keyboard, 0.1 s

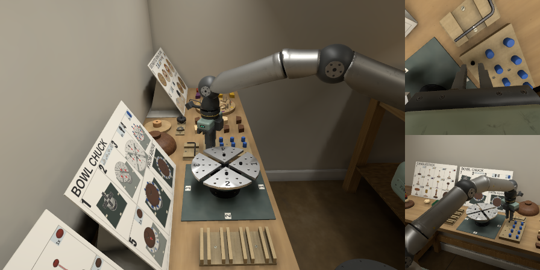R 18 503 796, 1 100 0, 48 0 88, 22. Base. Camera 556, -1 50 87, 100 2 0

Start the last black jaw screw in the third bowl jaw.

> d1 f1 w1 q1
